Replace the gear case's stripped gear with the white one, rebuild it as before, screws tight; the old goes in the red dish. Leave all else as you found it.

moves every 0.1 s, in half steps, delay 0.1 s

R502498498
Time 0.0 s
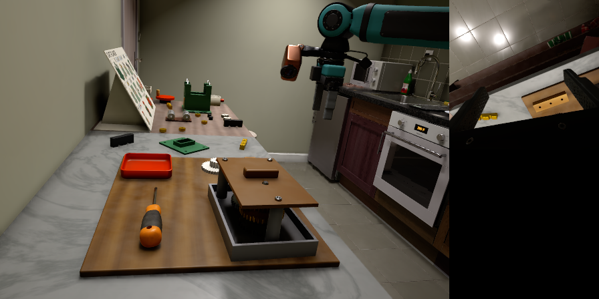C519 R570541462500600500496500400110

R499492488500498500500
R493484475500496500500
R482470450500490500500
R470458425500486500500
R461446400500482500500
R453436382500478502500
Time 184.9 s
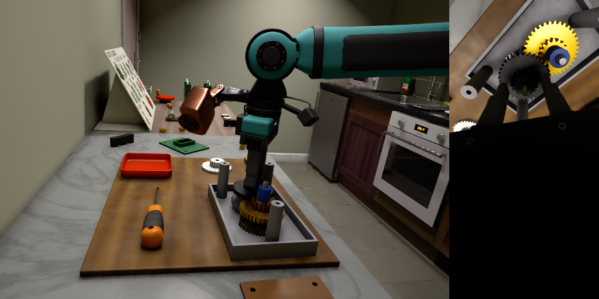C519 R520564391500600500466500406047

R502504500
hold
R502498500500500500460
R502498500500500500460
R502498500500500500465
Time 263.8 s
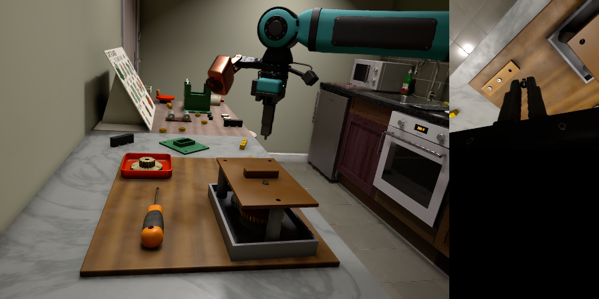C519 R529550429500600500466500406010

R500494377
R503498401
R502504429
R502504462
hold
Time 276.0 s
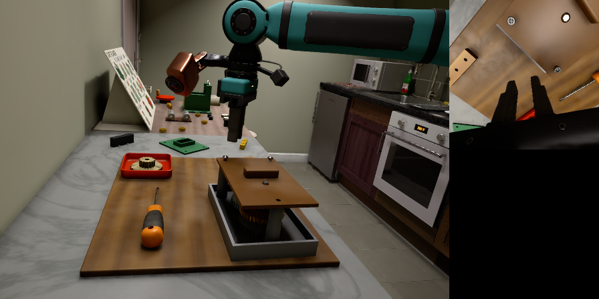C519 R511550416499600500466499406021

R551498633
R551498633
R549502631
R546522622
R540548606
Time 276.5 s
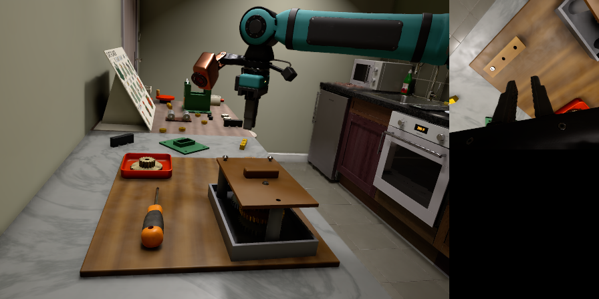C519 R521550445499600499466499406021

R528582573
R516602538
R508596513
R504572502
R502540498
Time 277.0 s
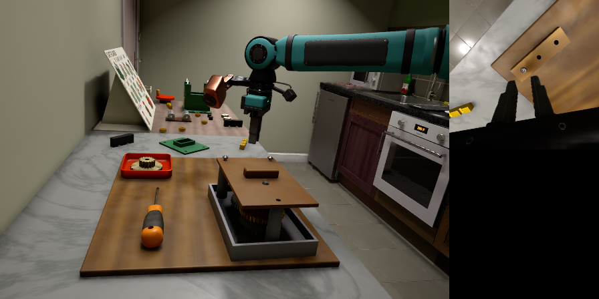C519 R526566460500600499466499406021

R502516498
hold
hold
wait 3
R502496496
hold
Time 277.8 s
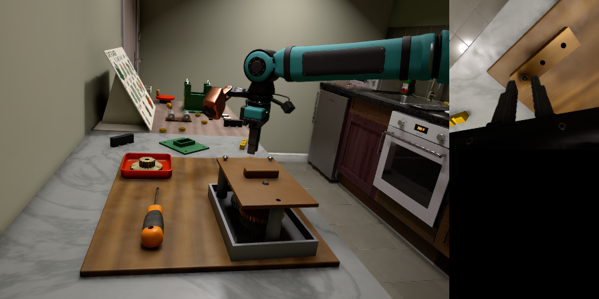C519 R526572460500600500466500406021

hold
hold
hold
R502510498
R502522498
R502530498
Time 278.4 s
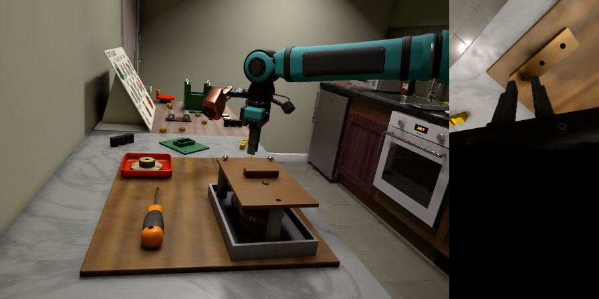C519 R526573460500600500466500406021

R502526498
hold
R502506498
hold
R502498500500500500479
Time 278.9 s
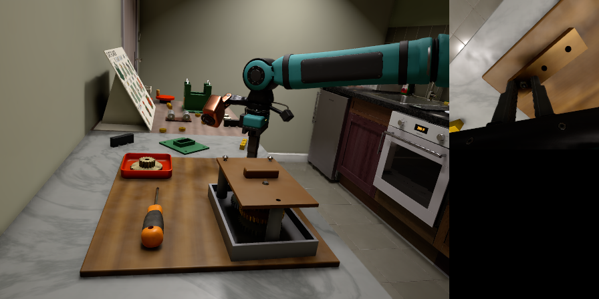C519 R526577460500600500466500406021

hold
hold
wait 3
R502484498
R502466498
R502440498
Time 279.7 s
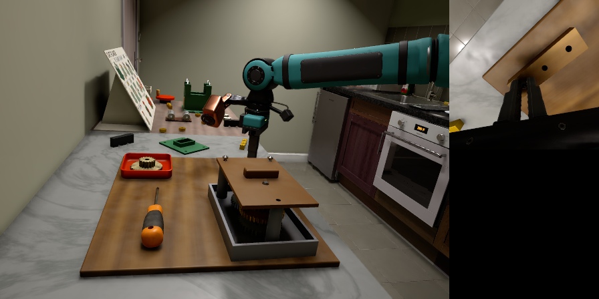C519 R526577460500600500466500406010

R502418496
R502392496
R503374488
R503380457
R501400421
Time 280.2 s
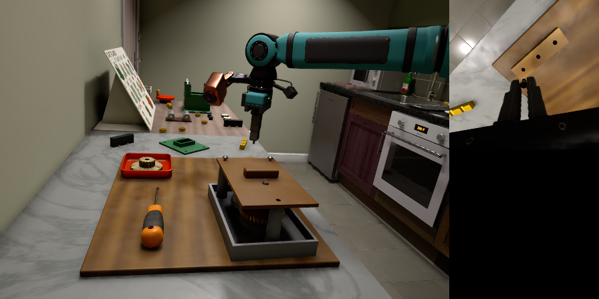C519 R526560459500600500466500406010

R502438387
R501468367
R502490357
R502496353
R502498353
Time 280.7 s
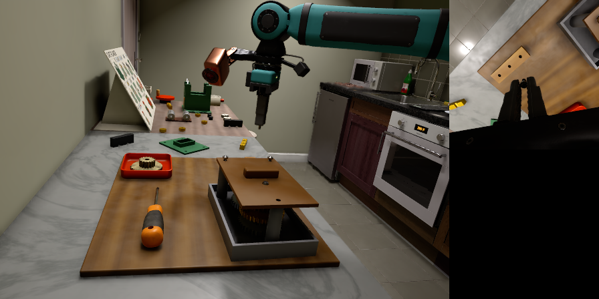C519 R526547438500600500466500406010

R502496353
R502498353
R502498351
R502498353
R502498353
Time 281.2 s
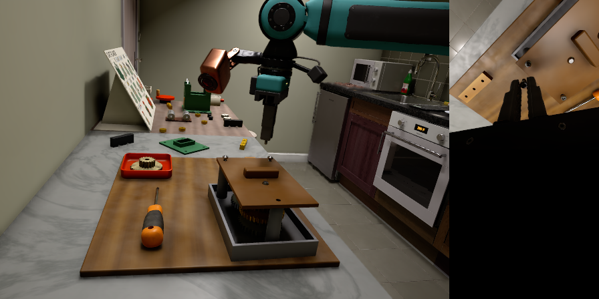C519 R526547407500600500466500406010

R502498353
R502496353
R500496359
R502500369
R501510399
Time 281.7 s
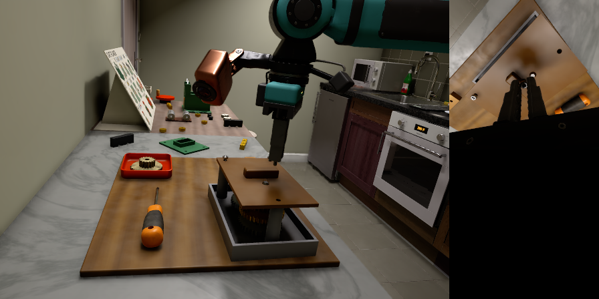C519 R527546376500600501466500406010

R500520432
R500518468
R501510488
hold
R502498500
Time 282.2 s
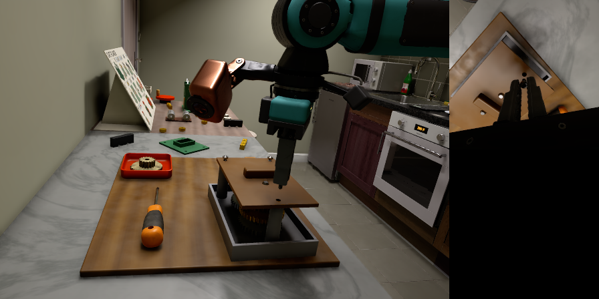C519 R526550362500600500466500406010

hold
hold
hold
hold
R502498504
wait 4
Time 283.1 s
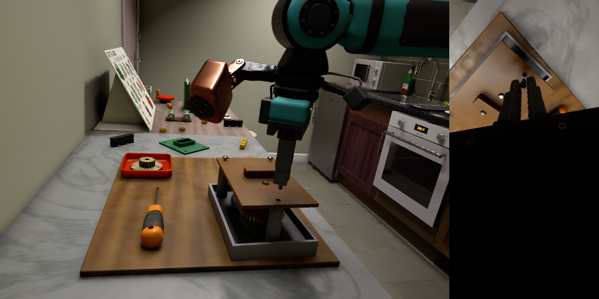C519 R526550362500600500466500406010

R504508500
R504518498
R504524498
R502520498
R502516500
R502512502
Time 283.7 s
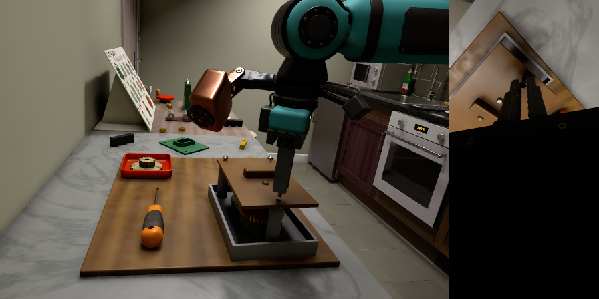C519 R527553362500600500466500406010

R502512502
R502512502
hold
R502504500
hold
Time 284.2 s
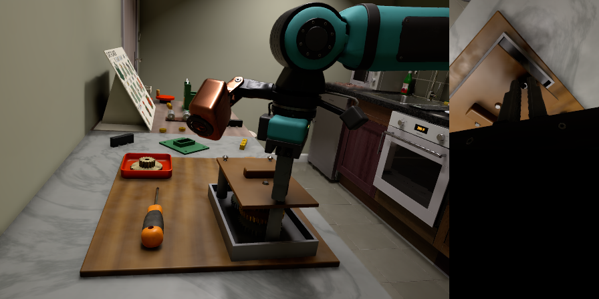C519 R527556362500600500466500406011

hold
R502500502500500500511
hold
hold
R502498500
hold
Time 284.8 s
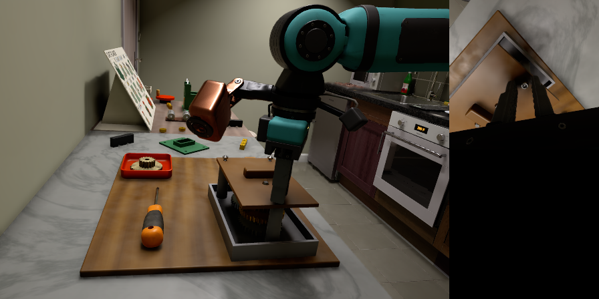C519 R527557362500600500466500406021

hold
R502482500
R498464500500502500531
R480446504500512500500
R456440507500526500500
R423452513500546500500
R395472516500564500500
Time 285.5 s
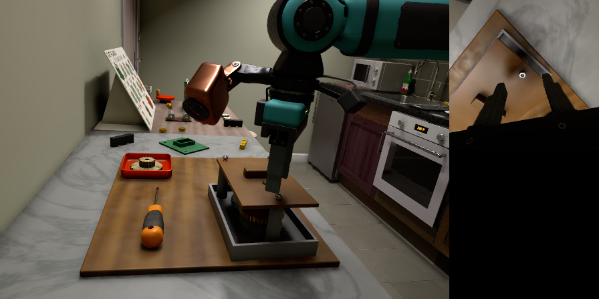C519 R524550362500600500460500408052

R377492518502574500500
R371506520504578502500
R373518520506578503500
R378526522509576505500
R384532521511572507500
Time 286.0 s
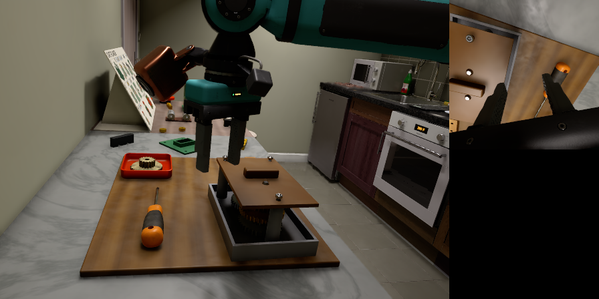C519 R499547366500600502421501439052

R394534520513566507500
R415528515511552505500
R439522511508538503500
R465510508504522504500
hold
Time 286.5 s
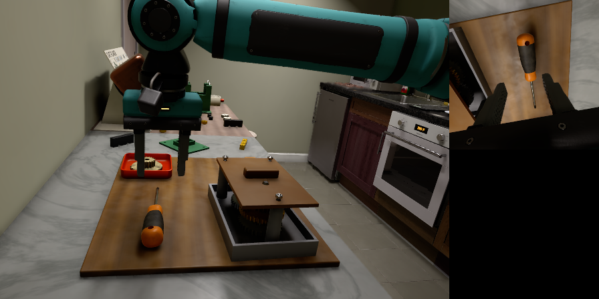C519 R478554369499600509402501480052

hold
hold
R502498500
hold
R504506496506500501500
R505518491518500502500
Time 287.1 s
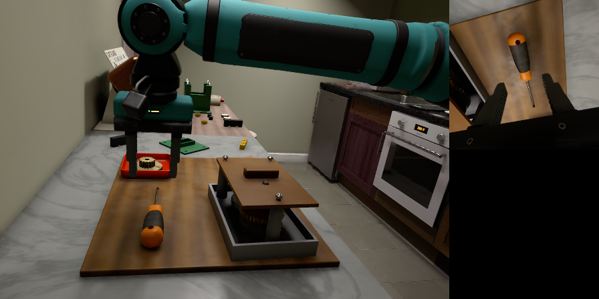C519 R476555370498599511401500484052

R506536483535500504500
R507552475549500507500
R509562469557500510500
R508568467561500509500
R509568473551500508500
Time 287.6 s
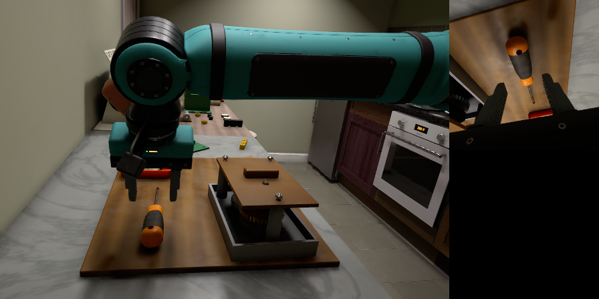C519 R477565365494592539401500485052

R506570483535500506500
R505562493
R502548500506500501500
R502530502
hold
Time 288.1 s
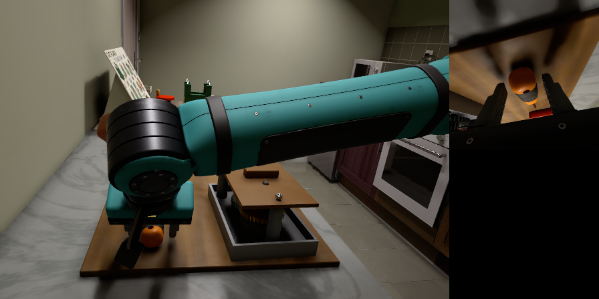C519 R477578362491582557401500485052

R502504502500500500460
R502498500500500500460
R502498500500500500460
R502498500500500500490
R502498502500500500490
R502498502500500500490
hold
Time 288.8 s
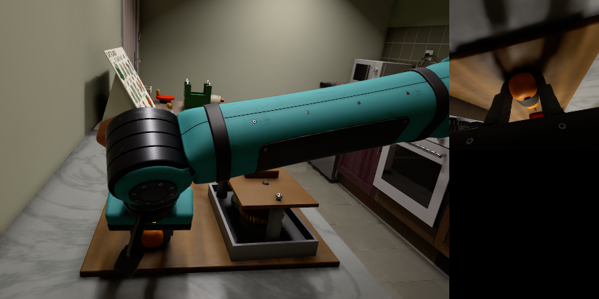C519 R477579362491582557401500485034

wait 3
R500480504488500499505
R499460508475500497500
R498424516455502495500
R495396527439504493500
R490376541422506490500
R484368558414506489500
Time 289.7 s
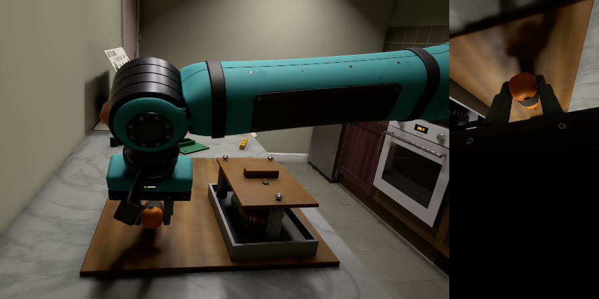C519 R477570364495592538401500486035

R480372577408508490500
R478380591407512492500
R480394609405516494500
R481410621405518496500
R486430628409518500500
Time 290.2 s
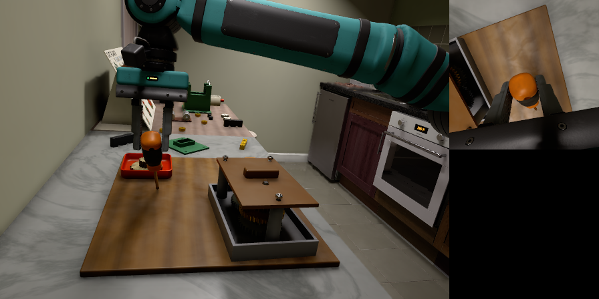C519 R472545379502597475400500494035

R492448628416520501500
R498466609430518502500
R501480584446514502500
R501492548468508502500
R502504522
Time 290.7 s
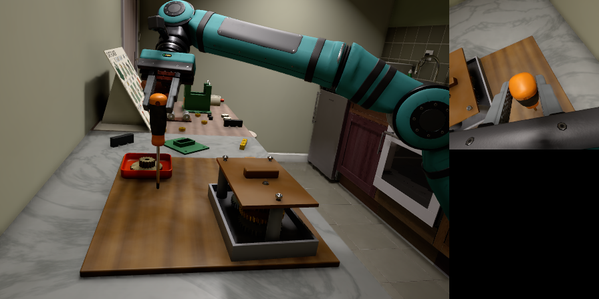C519 R470534404495567426400500507035

R503508506510502499500
R502512502530502497500
R500516502552502494500
R498520502568500493500
R498522502580500493500
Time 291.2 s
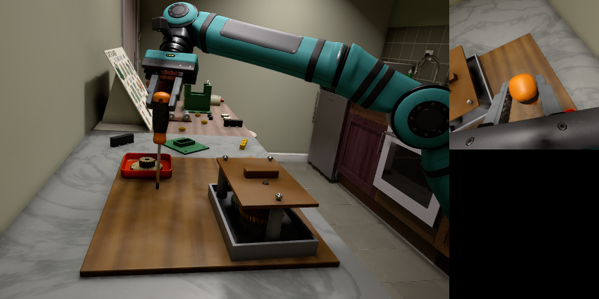C519 R471535407494572431400500509035

R498524504586500493500
R500528504586500493500
R502530504582500491500
R502522504564500493505
R502514502544500495500
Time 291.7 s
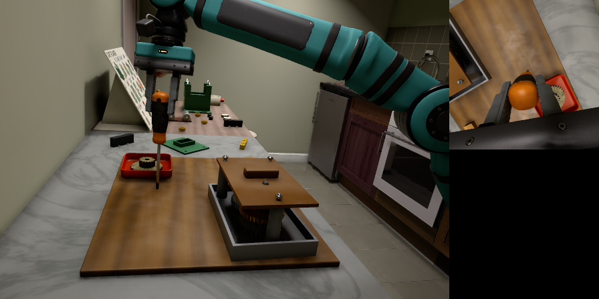C519 R470538408497598481400499509034

R502508502
R502506502512500497500
hold
hold
hold
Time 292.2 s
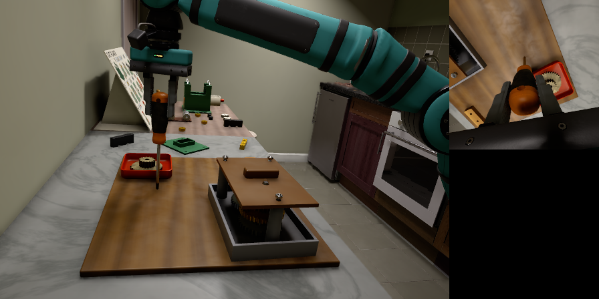C519 R470539409499600499400499509033

hold
hold
R502488500502500498490
R506466499502494500500
R522436496506468503500
R544412493511436511500
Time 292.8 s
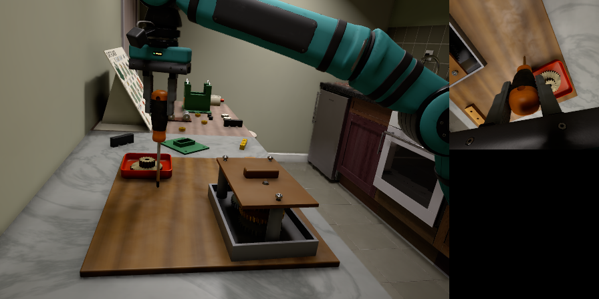C519 R470537409500600500400500507033

R565402489516404516500
R577404487518382518500
R583408483518370520500
R581412483518366518500
R574426482515364512500
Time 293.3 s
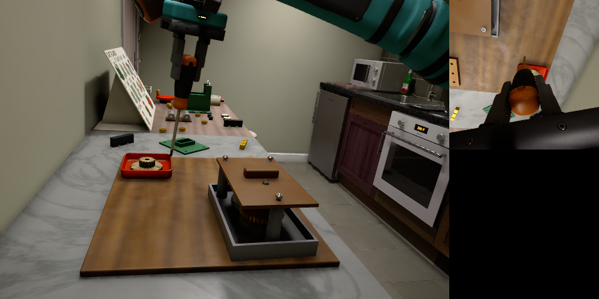C519 R484518407486599506424493436033

R567442485514364502500
R555464486511364491500
R549478489510366481500
R545488489511366477500
R545492491511368475500
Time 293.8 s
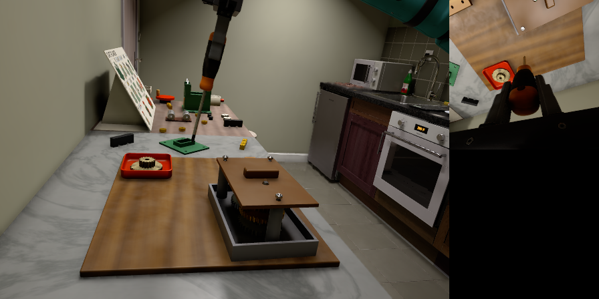C519 R497508404485599499512501401033

R543496491510378479500
R540506494508392481500
R534518494505416487500
R528526495503438494500
R518520496502464498500
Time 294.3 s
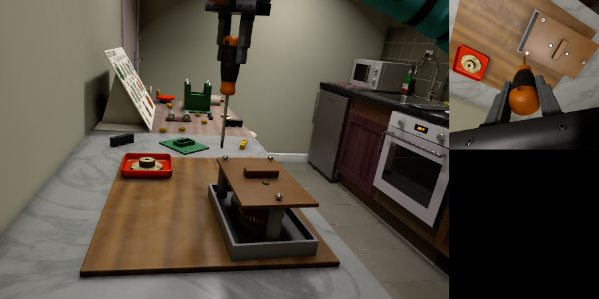C519 R504510402500600500580500440033

hold
R504500498
hold
hold
hold
hold
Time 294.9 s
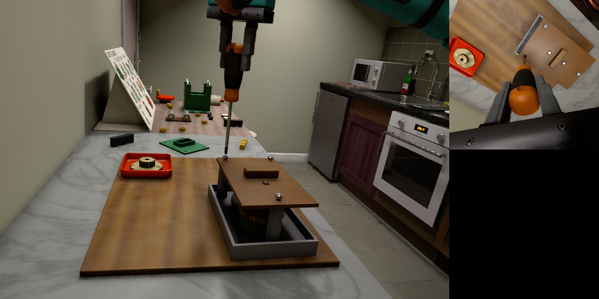C519 R506512402500600500586500450033

hold
hold
R504496498
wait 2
R502498496
R499500494502500500500
R499502494
R502502496
R502508498502504500500
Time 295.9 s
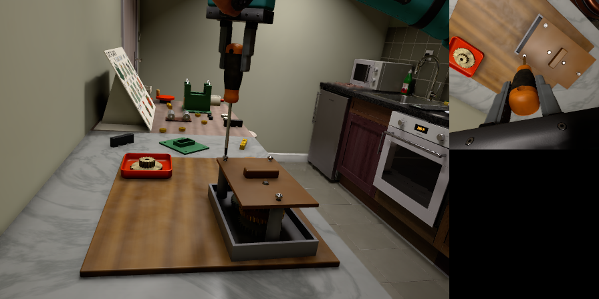C519 R506513401500600501586500450033

R504510500500518500500
R502510498500554500500
R502506500500594500500
R500506498500622498500
R502504500500634498500
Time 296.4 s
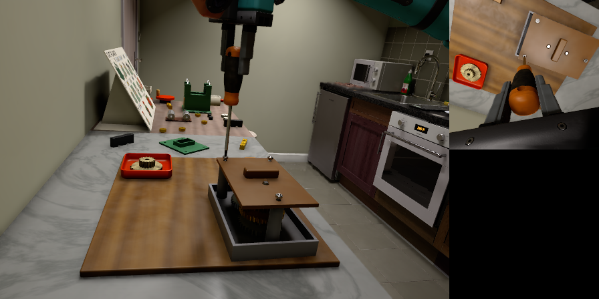C519 R506514401501600501564501423033

R502504500500636500500
R502504500500636500500
R502504498500636500500
R502504498500636500500
R502506498500638500500
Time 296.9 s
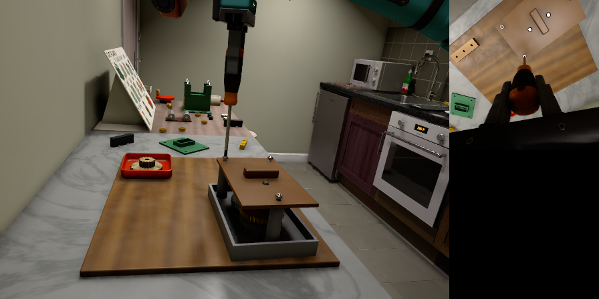C519 R506514401501600499471500404033

R502506498500638500500
R502506498500638500500
R502506498500636498500
R502506498500636500500
R500506500500636498500
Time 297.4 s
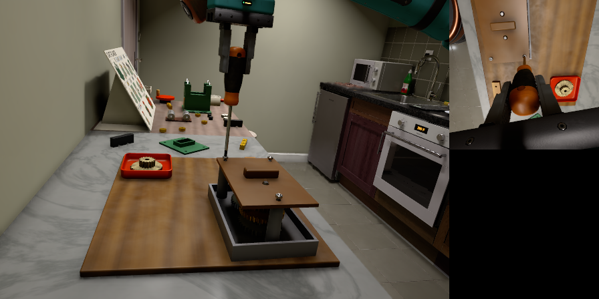C519 R506514401500600499404500473033

R500506500500638498500
R500506500498638498500
R502506500500638500500
R502506500500630500500
R500506498500592498500
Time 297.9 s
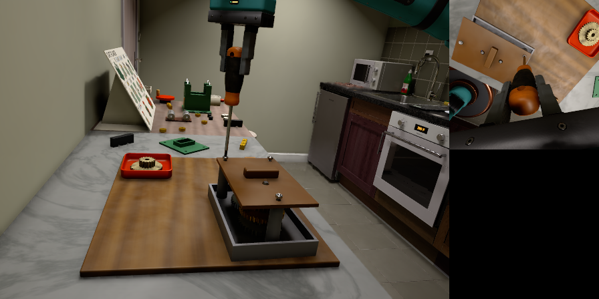C519 R506514401498600499425500567033

R500506500500550498500
hold
hold
hold
hold
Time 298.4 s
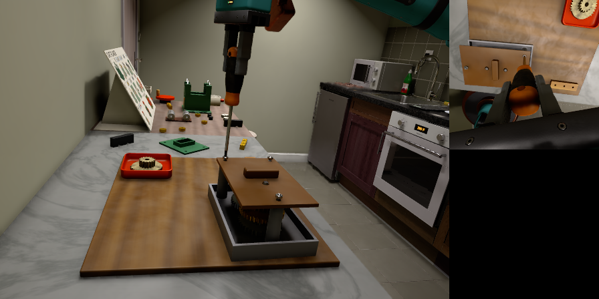C519 R506514401498600499450500586033

R502494500
R502484500500492500500
R502482500500456500500
R504486500500412500500
R502492498500380500500
R502496498500368500500
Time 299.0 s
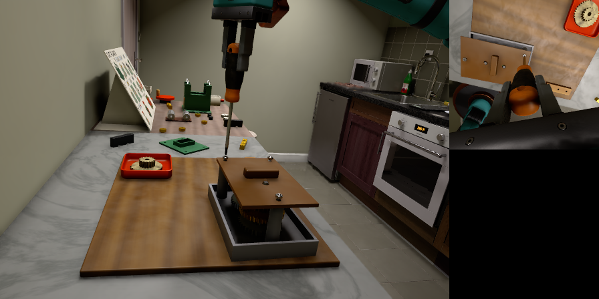C519 R506512401499600499432500574033

R502496498500366502500
R504498498500364502500
R504498500500364502500
R504498500500364502500
R502496500500364500500
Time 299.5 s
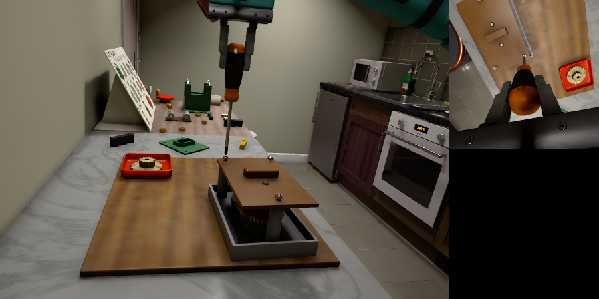C519 R506512401501600498401500484033

R502496498500362500500
R502498498500362500500
R504498498500364502500
R504498500500364502500
R504496500500364502500
